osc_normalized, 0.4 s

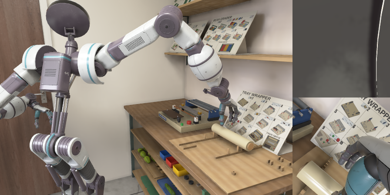R 216 -938 953, 0 1 -100, 75 -66 0, 71, tips 21 12 153, 33 104 154, 9 104 154. L 155 340 845, -36 -28 -89, -25 95 -19, 93, tips 21 -1 153, 30 -115 154, 6 -115 154. Base. Camera -1045 -810 1397, 93 27 -24, 28 -96 -2

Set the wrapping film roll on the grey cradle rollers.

[-0.245, -0.107, -0.064, 0.004, 0.004, -0.274, -0.20, 0.000, 0.000, 0.000, 0.000, 0.000, 0.000, 0.000, 0.000, 0.000, 0.000, 0.000, 0.000, 0.000, 0.000, 0.000, -0.56, 0.000, 0.000, 0.000, 0.000, 0.000, 0.000, 0.000, 0.000, 0.000, 0.000, 0.000, 0.000]
